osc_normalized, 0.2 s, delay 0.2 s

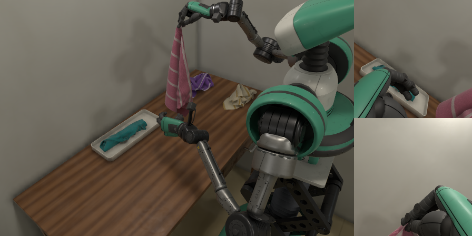R 547 -94 1309, 66 14 -74, 74 4 67, 0, tips 16 45 125, 27 48 125, 6 49 126, -10 43 56, -22 42 51. L 473 100 1009, 48 -81 -35, -86 -52 1, 40, tips 15 -19 124, 24 -74 125, 6 -74 125, -10 -40 66, -21 -39 59. Base. Camera -70 814 1708, 46 -63 -62, -83 -56 -4

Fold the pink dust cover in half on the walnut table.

[0.020, 0.052, 0.004, 0.032, 0.030, -0.159, 1.00, 0.000, 0.000, 0.000, 0.000, 0.000, 0.000, 0.000, 0.000, 0.000, 0.000, 0.000, 0.000, 0.000, 0.000, 0.000, -0.014, 0.034, -0.013, 0.010, -0.012, 0.145, 0.16, 0.000, 0.000, 0.000, 0.000, 0.000, 0.000, 0.000, 0.000, 0.000, 0.000, 0.000, 0.000, 0.000, 0.000, 0.000, 0.000, 0.000, 0.000]
